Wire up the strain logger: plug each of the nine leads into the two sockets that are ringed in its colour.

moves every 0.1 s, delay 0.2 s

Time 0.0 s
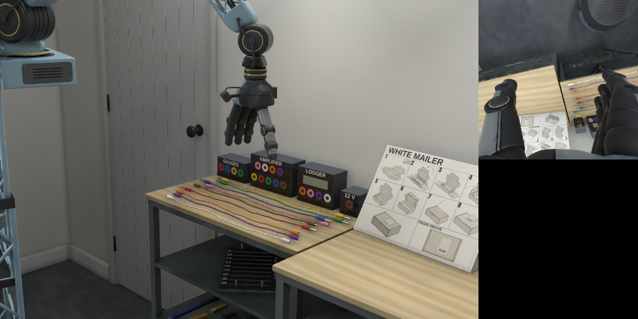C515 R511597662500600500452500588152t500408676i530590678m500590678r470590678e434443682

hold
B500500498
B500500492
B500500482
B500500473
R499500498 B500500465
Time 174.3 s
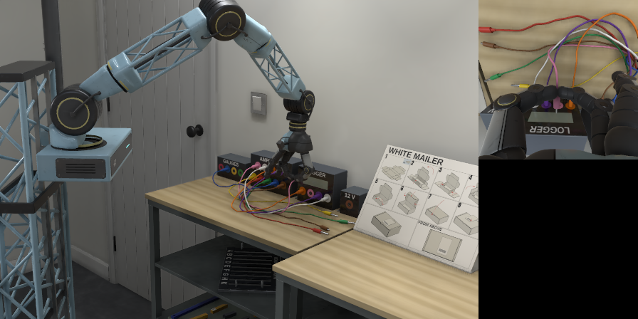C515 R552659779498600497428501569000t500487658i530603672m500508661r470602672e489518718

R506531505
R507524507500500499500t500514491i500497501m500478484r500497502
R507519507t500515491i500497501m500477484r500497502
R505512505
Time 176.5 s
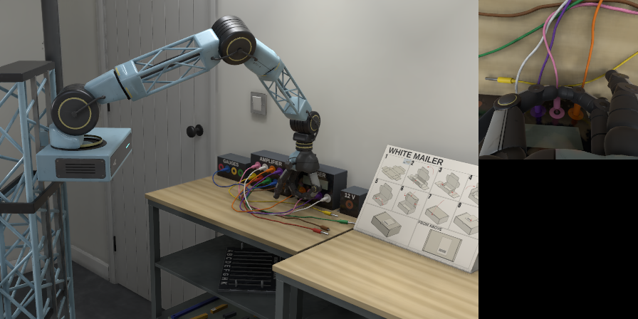C515 R559676786500600497428502569000t500488659i530595676m500508661r470595676e495533725

R491499493499500502500
R494499494
R497499498
hold
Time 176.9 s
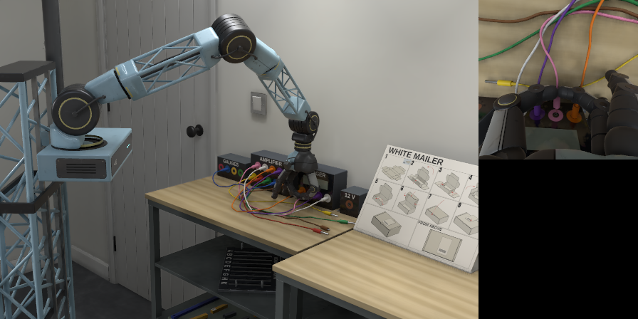C515 R556676784499600497427502569000t500488659i530595676m500508661r470595676e495531724

hold
hold
hold
R503502502
R506503504501500499500
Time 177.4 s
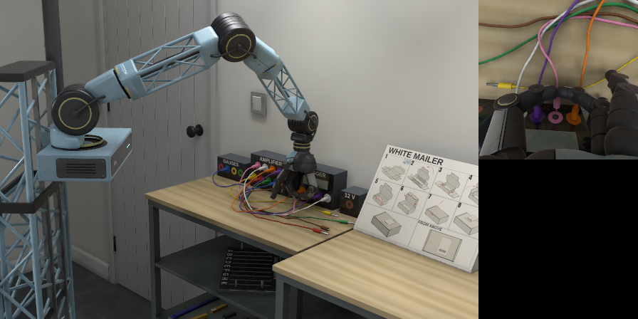C515 R556676784499600497427501569000t500488659i530595676m500508661r470595676e495531724

R506502505
R506500505
R506500506
R506500506
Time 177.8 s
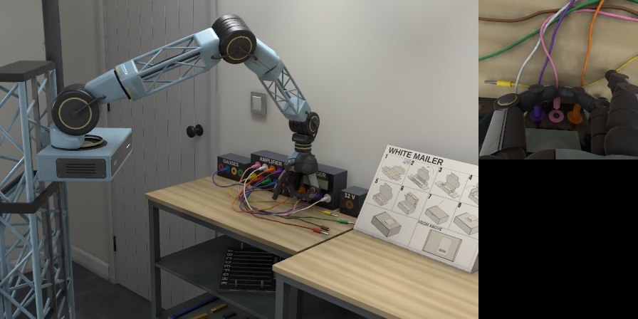C515 R558676785499600497427501569000t500488659i530595676m500508661r470595676e496533725

R505499505
hold
hold
hold
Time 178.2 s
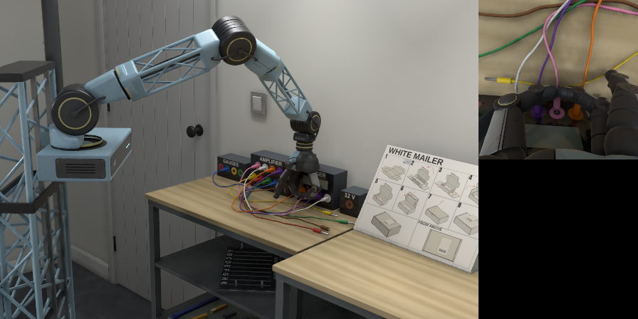C515 R559676786500600497428502569000t500488659i530595676m500508661r470595676e496533725

R504500505504499499500t500515490m500476483r500499501
R504498506507498498500t500513492i500499500m500479486
R504497506508497498500t500511493m500482488
R504497507508497499500m500483489
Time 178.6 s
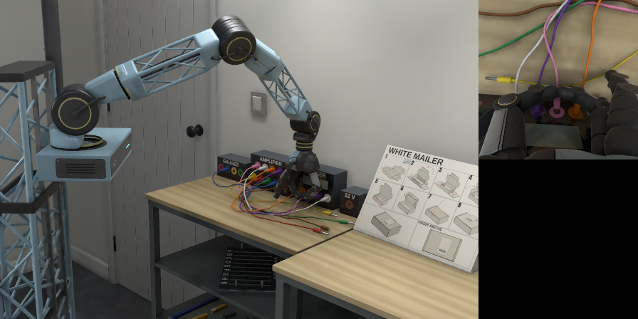C515 R559675786501600500428501569000t500488659i530595676m500508661r470595676e496532723

R506497509506497499500t500510494m500484490
R510497512t500509494i500501500m500485491
R512497514m500486491
R513498514t500509494
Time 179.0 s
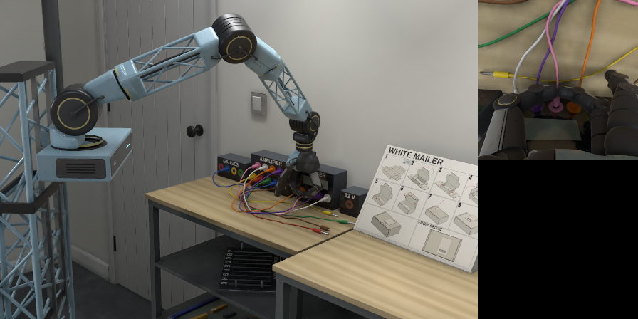C515 R560674788503600508426497567000t500487659i530594677m500508662r470595677e496532719

R514497515
Rm500486492
R510498510
R504500506
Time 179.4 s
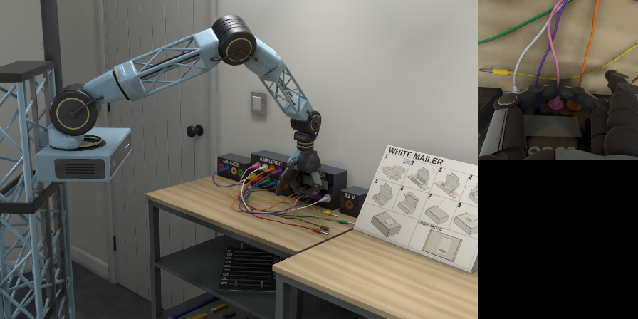C515 R560674788503600507426497567000t500487660i530595677m500508662r470595676e496533720

R501500503
R499501500m500487492
R498501500501499501500
hold
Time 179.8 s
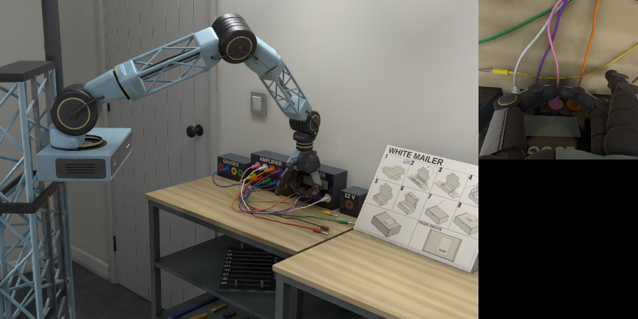C515 R560674788504600508426497567000t500487660i530595677m500508662r470595677e496531719

Rt500509494
R500501499
hold
R499501499
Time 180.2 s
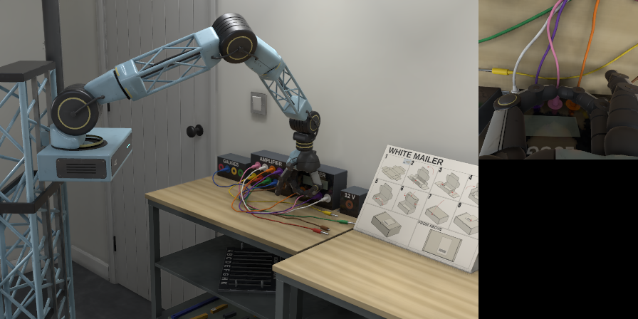C515 R560674789503600509425497567000t500487660i530595677m500508662r470595677e496531719

hold
hold
Rt500507495i500503498m500489493r500503498
Rt500501497i500514492m500498496r500514492
Rt500495498i500522487m500507498r500522487
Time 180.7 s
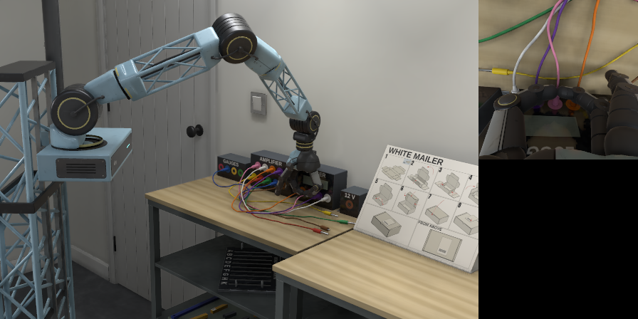C515 R560674789503600509425497566000t500487660i530595676m500508662r470595676e496531719

R499500499t500492499i500521487m500511499r500521487
R499491498t500492499i500516489m500511500r500516489
R499479497t500493500i500511491m500506501r500511491
R498467496t500498500m500502500
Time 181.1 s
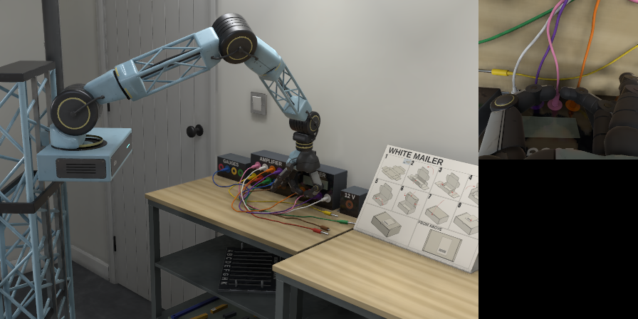C515 R560673788503600509425496566012t500481658i530618662m500517660r470618662e496531718

R498462494500502500500t500502500m500498500r500503497
R500469481499510501500i500503497
R502481466499520502500
R503494457500527502500
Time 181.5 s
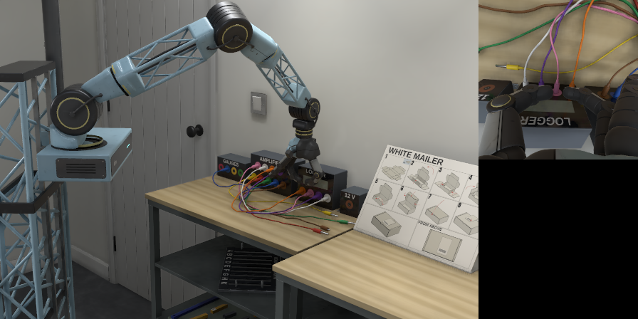C515 R559659784504600508429497571014t500480658i530622659m500517660r470624657e491520714

R503502456500531502500
R503506456499533503500
R503506456499533503500
R503506455500533503500
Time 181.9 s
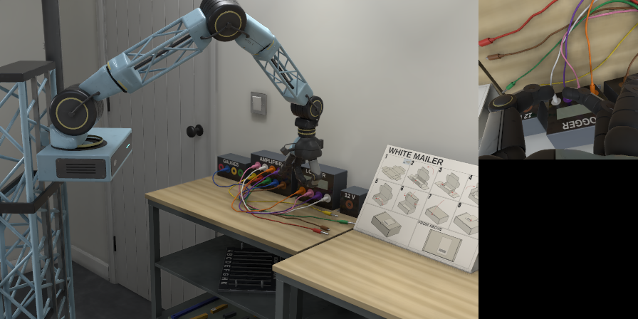C515 R560659766504600507466495594012t500481658i530622659m500517660r470625657e488514709

R503506455500533502500
R503506456500532502500
R503506456501532502500
R504506457501530502500
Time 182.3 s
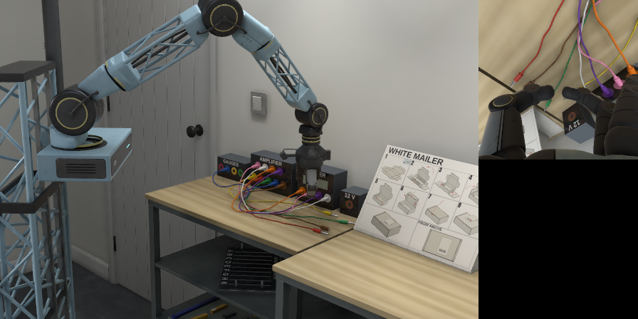C515 R561662747503600506515494599012t500481658i530622659m500517660r470625657e486511705

R503505461501527501500
R502504470500518501500
R501503479500510500500
R501502489500504500500
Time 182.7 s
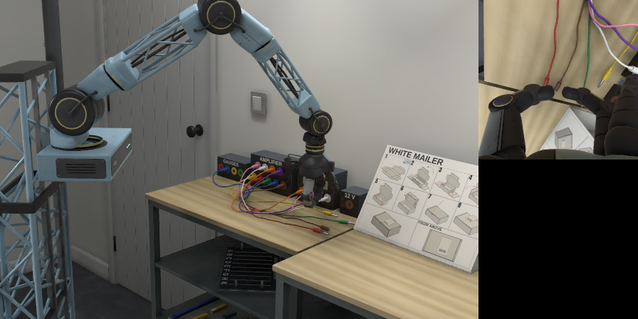C515 R562664731503600506551493586012t500481658i530622659m500517660r470625657e485511700

R500501495
R500500498
hold
hold
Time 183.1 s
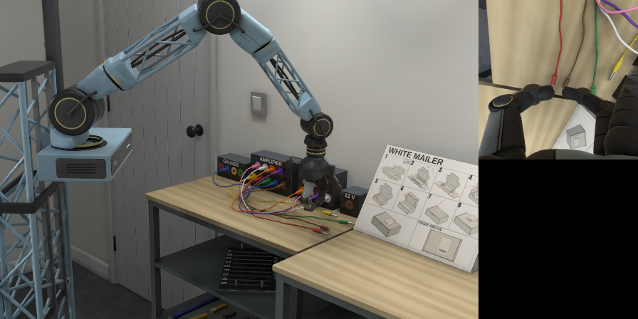C515 R562665728503600506554493584012t500481658i530622659m500517660r470625657e485511699

hold
hold
R499506501502504502500
R498515501504509503500
R497525501506512504500
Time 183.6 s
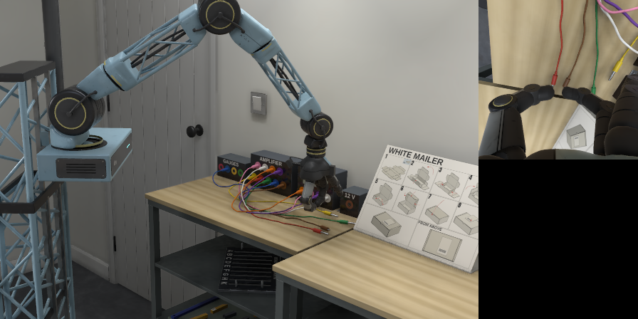C515 R562665728503600507556493583012t500481658i530622659m500517660r470625657e486511699

R496530502507513505500
R497531502505510504500
R499529501503505501500
R499522500
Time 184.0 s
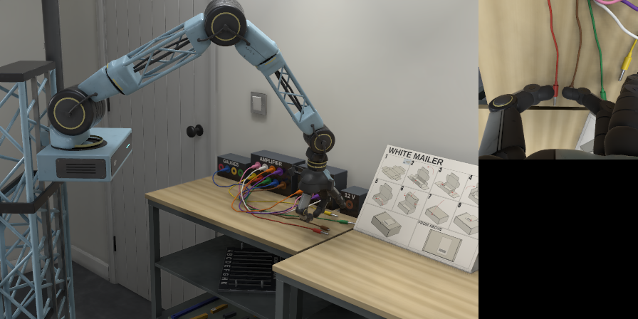C515 R561677728498599515570491571012t500481658i530622659m500517660r470625657e491521694

R499514499t500501500i500502498m500498500
R500506499501500500500t500504500m500495500
R500502500501500501500
R500500500502500501500t500505500i500503497m500495500
